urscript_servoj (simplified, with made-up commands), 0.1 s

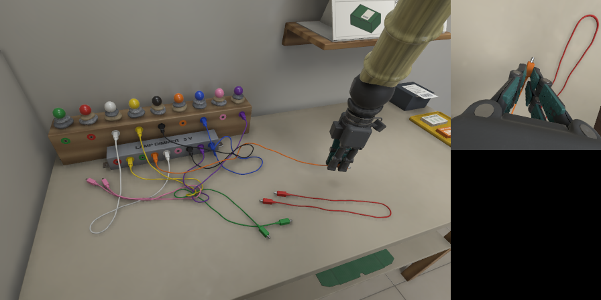R joints 145 22 -44 117 24 -26 76, 458 -660 869, 0 0 -100, -57 82 0, 11. Torso joints 597. Base. Camera 371 -55 1351, 48 -58 -66, -75 -66 4
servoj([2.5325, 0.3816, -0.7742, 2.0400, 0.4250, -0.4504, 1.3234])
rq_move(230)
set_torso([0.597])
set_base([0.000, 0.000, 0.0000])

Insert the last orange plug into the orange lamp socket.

servoj([2.5305, 0.3444, -0.6822, 2.0079, 0.3236, -0.4774, 1.2407])
rq_move(255)
set_torso([0.598])
set_base([0.000, 0.000, -0.0004])
